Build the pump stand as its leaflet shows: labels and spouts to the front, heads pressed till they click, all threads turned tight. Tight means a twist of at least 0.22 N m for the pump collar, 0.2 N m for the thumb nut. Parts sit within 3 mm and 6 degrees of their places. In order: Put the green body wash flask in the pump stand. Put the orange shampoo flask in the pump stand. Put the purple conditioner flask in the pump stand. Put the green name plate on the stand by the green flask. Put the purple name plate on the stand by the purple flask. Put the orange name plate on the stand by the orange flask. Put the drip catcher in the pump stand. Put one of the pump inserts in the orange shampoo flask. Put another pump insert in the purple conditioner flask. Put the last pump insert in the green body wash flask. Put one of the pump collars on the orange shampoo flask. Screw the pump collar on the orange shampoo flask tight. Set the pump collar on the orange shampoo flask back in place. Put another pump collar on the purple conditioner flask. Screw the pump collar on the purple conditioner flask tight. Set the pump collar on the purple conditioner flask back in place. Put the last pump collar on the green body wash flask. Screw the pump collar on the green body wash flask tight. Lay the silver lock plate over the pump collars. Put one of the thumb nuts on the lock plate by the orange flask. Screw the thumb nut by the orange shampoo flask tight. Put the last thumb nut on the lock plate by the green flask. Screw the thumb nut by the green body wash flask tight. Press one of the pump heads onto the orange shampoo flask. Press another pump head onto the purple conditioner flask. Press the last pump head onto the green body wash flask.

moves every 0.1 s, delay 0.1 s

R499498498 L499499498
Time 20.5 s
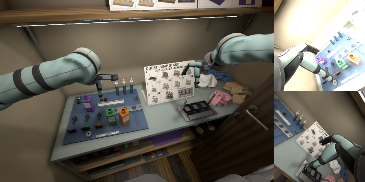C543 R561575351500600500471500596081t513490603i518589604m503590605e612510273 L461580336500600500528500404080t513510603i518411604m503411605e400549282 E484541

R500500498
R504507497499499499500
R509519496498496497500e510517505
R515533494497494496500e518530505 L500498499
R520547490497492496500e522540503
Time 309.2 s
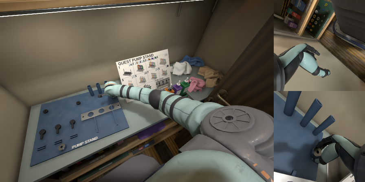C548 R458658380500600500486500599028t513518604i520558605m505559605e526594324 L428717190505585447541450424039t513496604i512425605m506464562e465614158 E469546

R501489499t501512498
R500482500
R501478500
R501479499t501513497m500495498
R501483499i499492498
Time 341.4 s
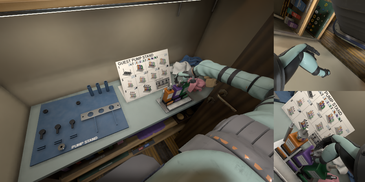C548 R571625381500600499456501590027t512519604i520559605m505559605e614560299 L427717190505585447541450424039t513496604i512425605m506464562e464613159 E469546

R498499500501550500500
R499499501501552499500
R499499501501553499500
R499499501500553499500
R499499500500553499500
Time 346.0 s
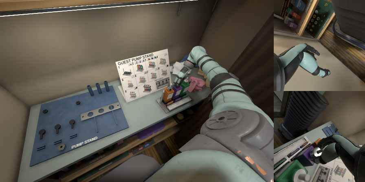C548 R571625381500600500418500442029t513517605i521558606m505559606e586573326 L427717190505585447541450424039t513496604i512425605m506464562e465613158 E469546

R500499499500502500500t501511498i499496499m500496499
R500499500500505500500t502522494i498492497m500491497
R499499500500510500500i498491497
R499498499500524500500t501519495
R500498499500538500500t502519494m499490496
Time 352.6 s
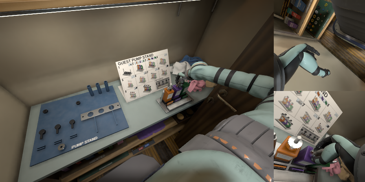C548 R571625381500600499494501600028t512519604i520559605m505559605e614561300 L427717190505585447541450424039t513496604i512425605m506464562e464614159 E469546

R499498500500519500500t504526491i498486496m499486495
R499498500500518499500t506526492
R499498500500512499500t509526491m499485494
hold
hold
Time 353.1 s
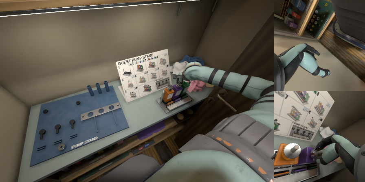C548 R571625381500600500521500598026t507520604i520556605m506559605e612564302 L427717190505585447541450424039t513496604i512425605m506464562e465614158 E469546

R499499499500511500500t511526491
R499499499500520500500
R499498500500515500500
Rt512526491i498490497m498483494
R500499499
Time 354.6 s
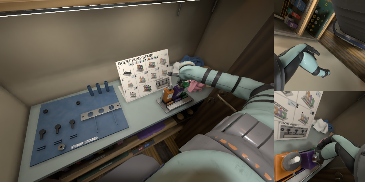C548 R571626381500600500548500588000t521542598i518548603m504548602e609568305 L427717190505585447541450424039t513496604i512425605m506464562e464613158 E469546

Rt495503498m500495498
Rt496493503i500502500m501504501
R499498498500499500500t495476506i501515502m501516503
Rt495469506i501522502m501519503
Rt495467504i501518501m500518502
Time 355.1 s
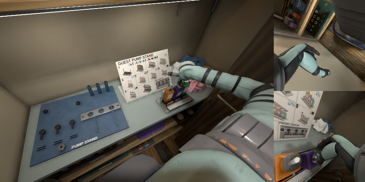C548 R571625381500600500547500588010t518535601i519557605m505557605e609567305 L427717190505585447541450424039t513496604i512425605m506464562e465614158 E469546

R500499497500499500500t493469501m500510500
Rt495480498
R499498499500499500500t499497500
Rt501506501
R498499501500499500500
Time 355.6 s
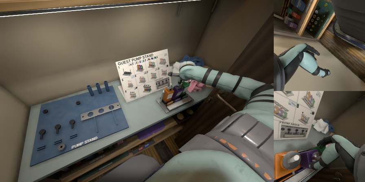C548 R571625381500600500546500589057t511501604i520570606m505570605e609567305 L427717190505585447541450424039t513496604i512425605m506464562e464614159 E469546

Rt501505500
hold
R499498499500499500500
hold
hold
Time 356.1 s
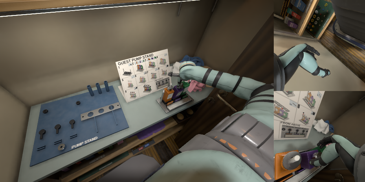C548 R571625381500600500545500590050t513508605i520570605m505570605e609567305 L427717190505585447541450424039t513496604i512425605m506464562e464614158 E469546

hold
R499498500500499500500
hold
hold
R499498498500497500500
R500498497500495500500
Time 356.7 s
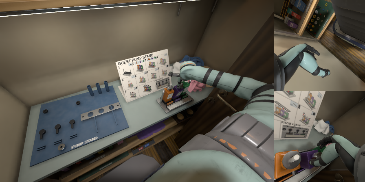C548 R571625381499600500543500590050t513508604i520570605m505570605e610567304 L427717190505585447541450424039t513496604i512425605m506464562e464614158 E469546

R501497497500494499500
R500497497500493499500
R500498497500493500500
R500498497500493500500
R500498497500493500500
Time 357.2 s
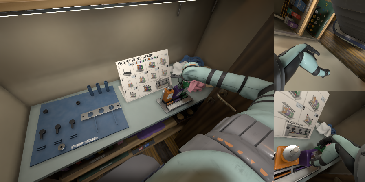C548 R572625380500600500532500595050t513508604i520570605m505570605e612564302 L427717190505585447541450424039t513496604i512425605m506464562e464614159 E469546

R500498497500494500500
R500498497500494500500
R500498497500493500500
R500497497500493500500
R500497497500494500500
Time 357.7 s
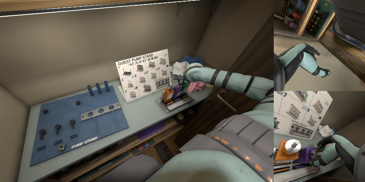C548 R573625378500600500519500598050t513508604i520570605m505570605e614561299 L427717190505585447541450424039t513496604i512425605m506464562e464614159 E469546

R500498498500496500500
R500498499500498500500
hold
R499499499
hold
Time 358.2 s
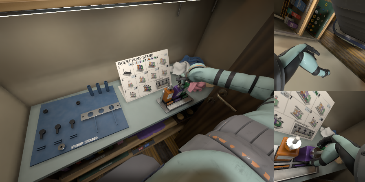C548 R573625377500600500514500599050t513508604i520570605m505570605e615560299 L427717190505585447541450424039t513496604i512425605m506464562e464614159 E469546

hold
Rt500503500i500497500m500497500
Rt500505500i500495500m500495500
Rt500505500m500495500
Rt500505500i500495500m500495500
Rt500504500i500495500m500495500
Rt500504500i500494500m500495500
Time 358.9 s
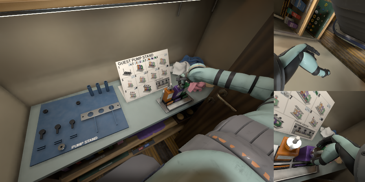C548 R573625377500600500514500599038t513514605i520564606m505564605e615560299 L427717190505585447541450424039t513496604i512425605m506464562e464614159 E469546

Rt500504500i500494500m500495500
Rt500504500i500494500m500495500
Rt500504500i500496500m500500499
Rt500502499i500498499m500498499
Rt500506499i499497499m500496499
Rt500507499i499496499m500495499
hold
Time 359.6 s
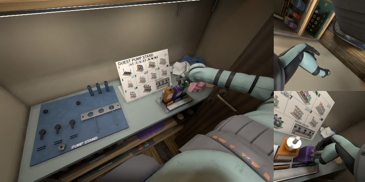C548 R573625377500600500514500599028t513518604i520558605m506560605e615560298 L427717190505585447541450424039t513496604i512425605m506464562e464614158 E469546

Rt500507499i499495499
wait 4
R499499500
R498499502
R497499504
R496500506
R496500506
R496500506
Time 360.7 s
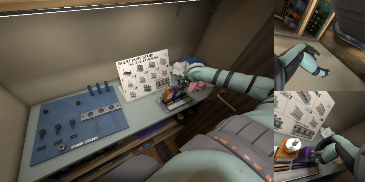C548 R572625379500600500514500599028t513518605i520558605m506559605e613561300 L427717190505585447541450424039t513496604i512425605m506464562e464614159 E469546

R496500505
R497500503
hold
hold
Rt501509498i500495499m500495499
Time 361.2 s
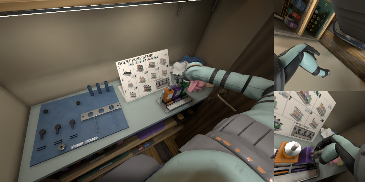C548 R571625381500600500514500599029t513517605i520559606m506560605e613563302 L427717190505585447541450424039t513496604i512425605m506464562e464614159 E469546

Rt501507499i500496499m500496499
Rt500502500i500499500m500499500
Rt500499500i500501500m500501500
Rt500499500i499502500m500502500
Rt500498500i499502500m500502500
Rt500497500i500502500m500502500
Rt500494500i500507500m500505500
R499498500500501500500i500508500m500506500
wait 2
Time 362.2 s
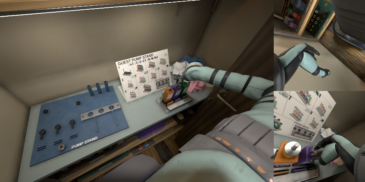C548 R571625381500600500515500599043t513511605i520567606m506566606e612563301 L427717190505585447541450424039t513496604i512425605m506464562e464614158 E469546

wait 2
Rt500499500i500501500m500501500
hold
Rm500501500
R499498499500501500500
hold
R499497500
R498489500
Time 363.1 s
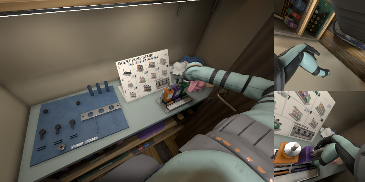C548 R571625381500600500516500599046t513510605i520569606m506569605e613563301 L427717190505585447541450424039t513496604i512425605m506464562e464614158 E469546

R498478500
R497465499500499500500
R493457496500498500500
R481464490500494499500
R470476484500491499500
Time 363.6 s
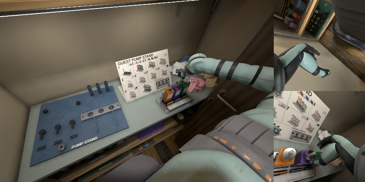C548 R569610380500600500513500599046t513510605i520569606m506569605e613549301 L427717190505585447541450424039t513496604i512425605m506464562e464614158 E469546

R460491479500488500500
R454503476499486500500e496503508
R452509475499485500500
R451511475499484501500
R450511475500484501500
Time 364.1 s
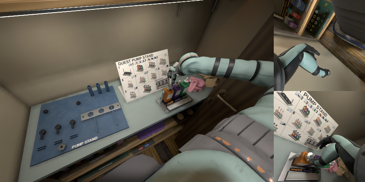C548 R546609368501600500489500599046t513510605i520569606m506569605e610552306 L427718190505585447541450424039t513496604i512425605m506464562e464614159 E469546

R450511474500484501500
R450511474499484501500
R450511474499484501500
R450510474500484500500
R450510474500485500500
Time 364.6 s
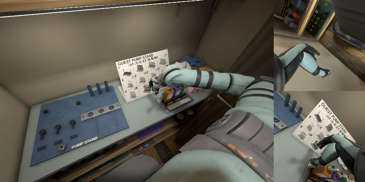C548 R520616354500600500460500592046t513510605i520569606m506569605e600572315 L427718190505585447541450424039t513496604i512425605m506464562e464614159 E469546

R450510474500485501500
R451510474500484501500
R452511474500484501500
R452511474500485500500
R452510474499485500500
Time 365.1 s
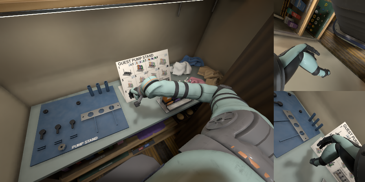C548 R493623340500600500435500576046t513510605i520569606m506569605e580589322 L427718190505585447541450424039t513496604i512425605m506464562e465614159 E469546

R452510475499485501500
R452510475500485501500
R452510474500484501500
R452511474499484501500
R452511474500485501500
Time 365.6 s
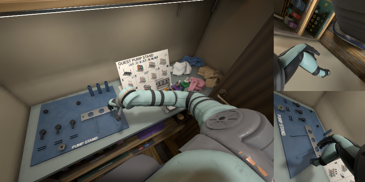C548 R467629325500600500416500554046t513510605i520569606m506569605e557598324 L428718190505585447541450424039t513496604i512425605m506464562e465614159 E469546

R453510474500485501500
R453510475500485501500
R453511475499485501500
R453511475499485501500
R453510475500485501500
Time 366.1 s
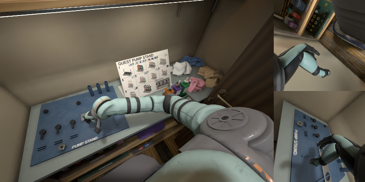C548 R441636311501600500404501528046t513510605i520569606m506569605e532600321 L428718190505585447541450424039t513496604i512425605m506464562e465614159 E469546

R453510475500485501500
R453510476499485501500
R453510476499485501500
R456510477500486501500
R461508480500488501500
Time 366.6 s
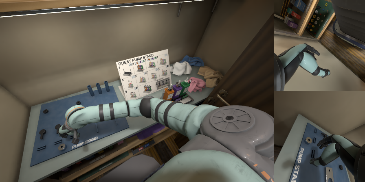C548 R415642297501600500400501498046t513510605i520569606m506569605e507596312 L428718190505585447541450424039t513496604i512425605m506464562e465614159 E469546

R472506485500491501500
R482503491499494502500e481491490
R490501496499497502500e489491497
R496500499500499501500e494493500
hold
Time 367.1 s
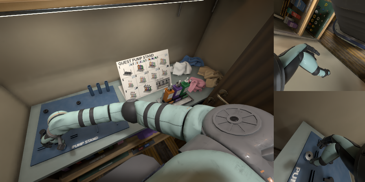C548 R403645291500600500401500485046t513510605i520569606m506569605e497590307 L428718190505585447541450424039t513496604i512425605m506464562e466614159 E469546

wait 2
R501498500
hold
R502498501
R503498502
hold
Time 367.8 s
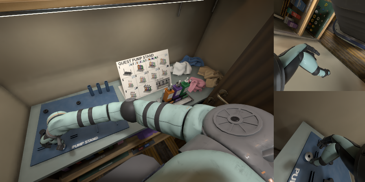C548 R403645291500600500401500485046t513510605i520569606m506569605e497590307 L428718190505585447541450424039t513496604i512425605m506464562e465614159 E469546

hold
hold
R501507500e498498500
R501515500e497497499
R502519501e496498497
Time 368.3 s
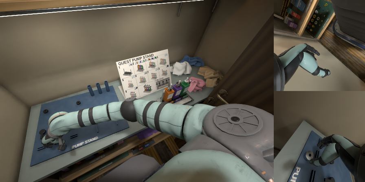C548 R403649291500600500401500485046t513510605i520569606m506569605e496589307 L428718190505585447541450424039t513496604i512425605m506464562e465614159 E469546

R502520501e495498496
R501518501e495499495
R501513500e496501495
R501507500e497499497
R501503500e498497499
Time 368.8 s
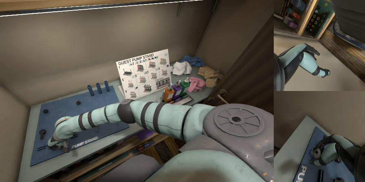C548 R403658291500600500401500485046t513510605i520569606m506569605e494589305 L428717190505585447541450424039t513496604i512425605m506464562e465614159 E469546

R501500500
hold
hold
Rt500505500i500495500m500495500
hold
Rt500505500i500495500m500495500
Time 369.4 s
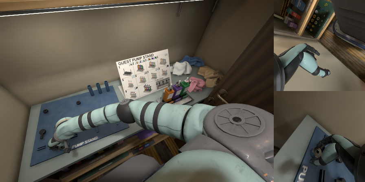C548 R403658291500600500401500485040t513513605i520566606m506565606e494588304 L428717190505585447541450424039t513496604i512425605m506464562e465614159 E469546

Rt500504500i500495500m500494500
Rt500504500i500495500m500494500
Rt500504500i500494500m500494500
Rt500504500i500494500m500494500
Rt500501500i500499500m500499500
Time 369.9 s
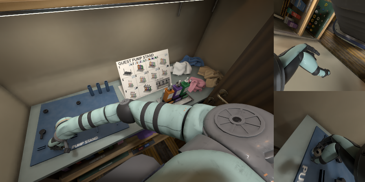C548 R403658291500600500401500485029t513516605i520558606m506558606e494588304 L428717190505585447541450424039t513496604i512425605m506464562e465614159 E469546

Rt500507499i500497499m500497499
Rt501514497i500495498m499494497
Rt501518496i499492498m499492497
R501499500
Rt501518496i499491498m500491497
hold
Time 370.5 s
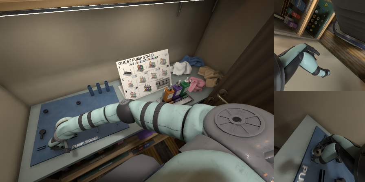C548 R403658291500600500401500485027t513518605i520558605m505557605e494589304 L428717190505585447541450424039t513496604i512425605m506464562e465614159 E469546

R501496500
R501493500e500494505
R501486501e499488510
R502479500e500485513
R502477500e501486512
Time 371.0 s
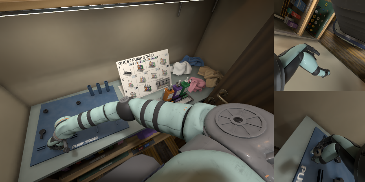C548 R403654292500600500401500485027t513518605i520558605m505557605e494584308 L428718190505585447541450424039t513496604i512425605m506464562e465613159 E469546

R501481500e501490509
R501487500
R501491500
hold
hold
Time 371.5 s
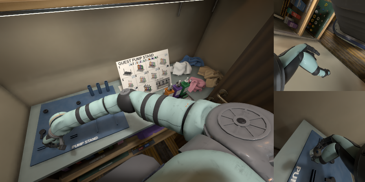C548 R403647292500600500401500485027t513518605i520558605m505557605e494581311 L428717190505585447541450424039t513496604i512425605m506464562e465614159 E469546

hold
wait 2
R501498499e505513495
Re509526489
Re509529485
Re508528481
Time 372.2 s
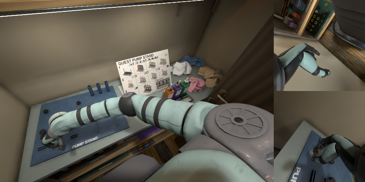C548 R403647291500600500401500485027t513518605i520558605m505557605e497590307 L428718190505585447541450424039t513496604i512425605m506464562e465614159 E469546

Re506526477
Re504524474
Rt502518495m500492497e502521473
R501499501
Re500504493
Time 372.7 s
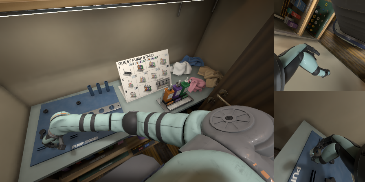C548 R403647291500600499401500485027t513518605i520558605m506557605e498601296 L428718190505585447541450424039t513496604i512425605m506464562e465614159 E469546

hold
hold
hold
R509496504500501500500e509503509
R519493510500502500500e519505520
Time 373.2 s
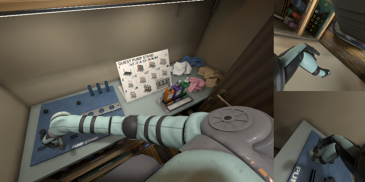C548 R403647292500600500401500485027t513518605i520558605m506557605e500602296 L428718190505585447541450424039t513496604i512425605m506464562e465614159 E469546

R532490516500503500500e531505531
R541487521500504500500e539507531
R547486523499505500500e543513520
R548485524499505500500e544514514
R548485524500505499500
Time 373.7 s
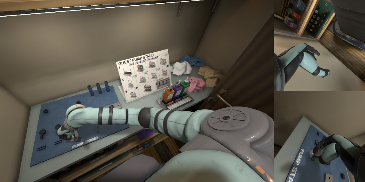C548 R423641302499600500400499493027t513518605i520558605m506557605e521607309 L428717190505585447541450424039t513496604i512425605m506464562e465614158 E469546

R549485525500506499500
R549485526499506499500
R549485526499505499500
R548484525500505499500
R548484525500505499500
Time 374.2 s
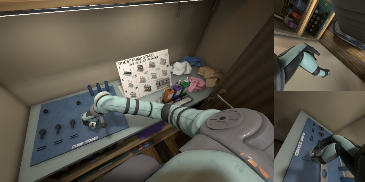C548 R449633316499600500400499504027t513518605i520558605m506557605e546607316 L428717190505585447541450424039t513496604i512425605m506464562e465614159 E469546

R549485526500505499500e545491506
R548485526500506500500e545489503
R548485525499506500500e545485502
R548485525499505499500e544482501
R548485525500505499500e544480499
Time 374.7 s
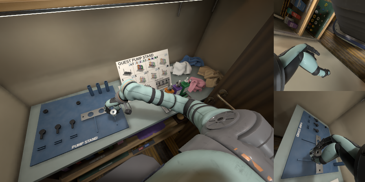C548 R475626329499600500401499514027t513518605i520558605m506557605e570600318 L428718190505585447541450424039t513496604i512425605m506464562e465614159 E469546

R548484525500505499500e543478496
R548484525500506499500e541477493
R548485525500506500500e539476490
R548485525500505500500e537475489
R547484526500505499500e533475488
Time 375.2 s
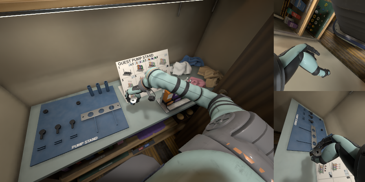C548 R501618343499600500403499524027t513518605i520558605m506557605e593588313 L427717190505585447541450424039t513496604i512425605m506464562e465614159 E469546

R547484525500506499500e529476486
R547484525500506499500e526478485
R547485525500505500500e522480486
R547485526500505500500e519481487
R547485526500506499500e515485488
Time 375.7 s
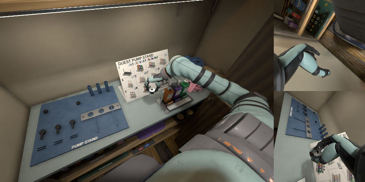C548 R527610357499600500406499533027t513518605i520558605m506557605e606577305 L427717190505585447541450424039t513496604i512425605m506464562e465614159 E469546

R547485525500506499500e512488489
R547485525500506499500e509489492
R547484525500506499500
R547484526500506499500
R547485525500505499500
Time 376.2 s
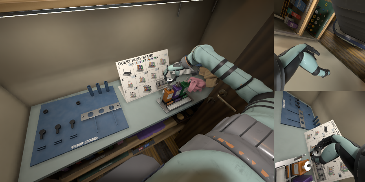C548 R553602371499600500410499544027t513518605i520558605m506557605e611571301 L427718190505585447541450424039t513496604i512425605m506464562e464614159 E469546

R547485525501505499500
R547487526501506499500
R545496525500506499500
R542507523500505499500
R532521517500504499500
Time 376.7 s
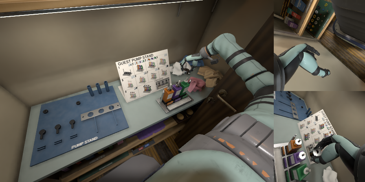C548 R579598384499600500415499552027t513518605i520558605m506557605e609567305 L427718190505585447541450424039t513496604i512425605m506464562e464614159 E469546

R520531511500503499500t503517496i498490498
R509528506501502499500
R502520502
R499512500
R499505499
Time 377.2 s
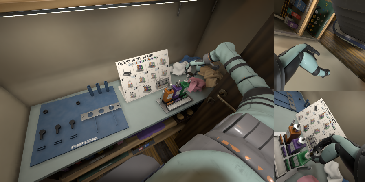C548 R587611389499600500416499555027t515518605i520558606m506557605e606574306 L427717190505585447541450424039t513496604i512425605m506464562e464614158 E469546

Rt500518495m500493498
hold
R499499500
hold
hold
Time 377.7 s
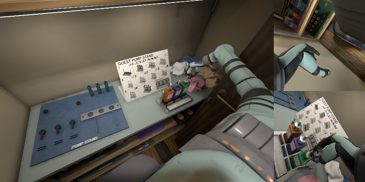C548 R587613389500600500417500555027t514519604i520558606m506557605e606574306 L427718190505585447541450424039t513496604i512425605m506464562e464614159 E469546

hold
R498499499
R497499498
hold
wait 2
R499500500500492500500
